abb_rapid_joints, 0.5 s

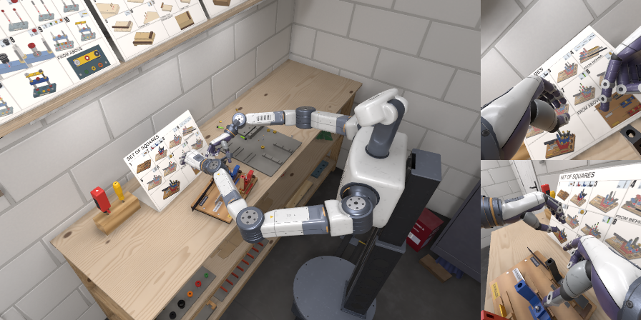R joints 68 27 -68 55 119 -49 -5, 698 -59 130, -26 69 -67, 91 41 7, 71, tips 15 -12 123, 15 105 123, 6 43 74, -10 40 66, -22 39 60. L joints 76 22 -85 70 17 -31 67, 791 29 163, 54 -20 -82, -77 28 -57, 18, tips 15 -31 124, 21 -64 125, 4 -63 125, -12 -64 122, -27 -66 110. Torso joints 728. Base. Camera 172 970 1253, 26 -67 -70, -93 -36 -1
T_ROB_R: MoveAbsJ [68.4,27.0,-68.3,55.2,118.9,-49.0,-5.3], vmax, fine, tool0;
T_ROB_R: g_MoveTo 70.8;
T_ROB_R: Set_thumb [15.3,-11.6,122.8];
T_ROB_R: Set_index [14.8,105.3,123.3];
T_ROB_R: Set_middle [6.4,43.2,74.0];
T_ROB_R: Set_ring [-10.2,40.1,65.9];
T_ROB_R: Set_little [-21.7,39.1,59.6];
T_ROB_L: MoveAbsJ [76.2,22.0,-85.1,70.1,16.6,-30.5,67.4], vmax, fine, tool0;
T_ROB_L: g_MoveTo 17.9;
T_ROB_L: Set_thumb [14.8,-30.6,124.2];
T_ROB_L: Set_index [20.8,-63.6,125.4];
T_ROB_L: Set_middle [3.6,-63.4,125.1];
T_ROB_L: Set_ring [-12.2,-63.6,121.9];
T_ROB_L: Set_little [-27.2,-65.8,109.7];
Set_torso [728.0];
Set_base [0.0,0.0,0.0];

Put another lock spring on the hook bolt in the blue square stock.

T_ROB_R: MoveAbsJ [69.7,30.0,-68.7,57.5,117.5,-51.6,-6.1], vmax, fine, tool0;
T_ROB_R: g_MoveTo 50.4;
T_ROB_R: Set_thumb [15.3,4.5,124.8];
T_ROB_R: Set_index [14.8,86.3,125.3];
T_ROB_R: Set_middle [6.3,43.3,73.4];
T_ROB_R: Set_ring [-10.2,40.1,66.1];
T_ROB_R: Set_little [-21.4,39.1,59.6];
T_ROB_L: MoveAbsJ [79.1,23.0,-86.2,73.6,25.2,-38.6,66.4], vmax, fine, tool0;
T_ROB_L: g_MoveTo 18.3;
T_ROB_L: Set_index [20.8,-64.4,125.1];
T_ROB_L: Set_little [-27.2,-66.0,109.8];
Set_base [0.0,-0.1,0.0];
